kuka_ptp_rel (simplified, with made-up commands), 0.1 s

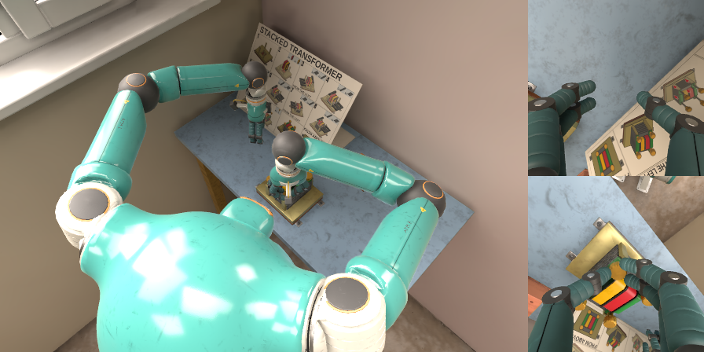R joints 73 35 -59 122 -107 103 163, 335 -35 115, 9 3 -100, -39 92 0, 12, tips 0 -14 144, 12 12 146, -12 17 146. L joints 90 42 -84 74 -86 78 61, 541 135 76, 0 0 -100, 98 18 0, 49, tips 0 34 146, 12 -32 147, -12 -32 147. Torso joints 485. Base. Camera -96 -183 916, 48 24 -84, 37 -93 -6

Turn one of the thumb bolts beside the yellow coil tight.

R: PTP_REL {A1 0.25, A2 0.13, A3 -0.18, A4 0.17, A5 -0.01, A6 -0.07, A7 -1.59}
R: GRIP(13.5)
R: SET_thumb({thumb_x 0.0, thumb_y -1.8, thumb_z 0.2})
R: SET_index({index_x 0.0, index_y 1.9, index_z 0.3})
R: SET_middle({middle_x 0.0, middle_y 1.6, middle_z 0.2})
